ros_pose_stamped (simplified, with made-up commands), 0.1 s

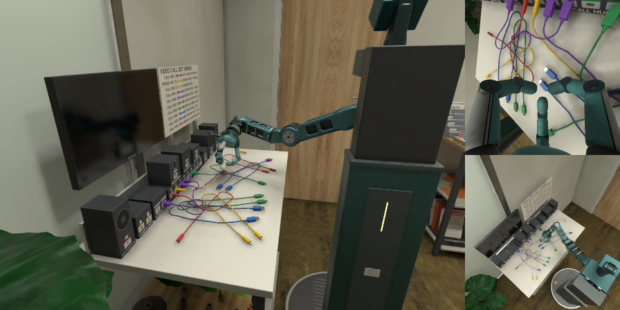R 80 572 98, -59 12 -80, 79 -15 -60, 21, tips 0 -19 136, 16 9 136, -16 9 136. Base. Camera -926 278 535, 91 23 -35, 24 -97 -1
pose: {position: {x: 0.0803, y: 0.5718, z: 0.0985}, orientation: {x: -0.731, y: -0.604, z: 0.200, w: 0.244}}
gripper: {position: 0.0208}
thumb: {thumb_x: 0.0000, thumb_y: -0.0187, thumb_z: 0.1364}
index: {index_x: 0.0163, index_y: 0.0094, index_z: 0.1360}
middle: {middle_x: -0.0161, middle_y: 0.0093, middle_z: 0.1361}
base: {forward: 0.0000, left: 0.0000, turn_left: 0.000}

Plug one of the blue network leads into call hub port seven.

pose: {position: {x: 0.0803, y: 0.5720, z: 0.0959}, orientation: {x: -0.732, y: -0.604, z: 0.200, w: 0.245}}
gripper: {position: 0.0211}
thumb: {thumb_x: 0.0000, thumb_y: -0.0184, thumb_z: 0.1361}
index: {index_x: 0.0167, index_y: 0.0091, index_z: 0.1361}
middle: {middle_x: -0.0165, middle_y: 0.0089, middle_z: 0.1359}
base: {forward: -0.0002, left: 0.0000, turn_left: 0.000}
